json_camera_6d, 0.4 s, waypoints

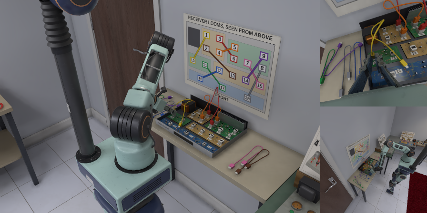R 64 25 1669, 58 30 76, 66 38 -65, 12. Base. Camera 991, -6 -84 -55
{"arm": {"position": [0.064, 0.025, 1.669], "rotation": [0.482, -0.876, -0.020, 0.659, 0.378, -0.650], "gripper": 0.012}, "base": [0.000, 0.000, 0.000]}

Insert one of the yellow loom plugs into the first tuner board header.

{"arm": {"position": [0.063, 0.030, 1.671], "rotation": [0.484, -0.875, -0.015, 0.660, 0.377, -0.650], "gripper": 0.000}, "base": [0.000, 0.000, 0.000]}
